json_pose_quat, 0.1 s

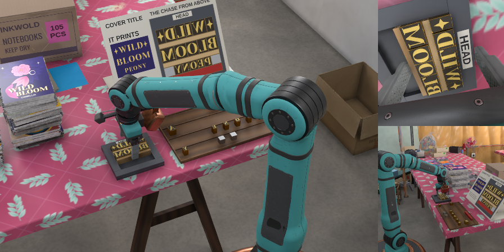R 527 260 39, 12 0 -99, 99 2 12, 90. Camera -857 647 1378, 69 -29 -66, -40 -92 -1
{"arm": {"position": [0.527, 0.260, 0.039], "rotation": [0.043, 0.699, 0.712, 0.044], "gripper": 0.090}}

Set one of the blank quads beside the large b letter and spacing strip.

{"arm": {"position": [0.523, 0.248, 0.052], "rotation": [0.041, 0.699, 0.712, 0.042]}}
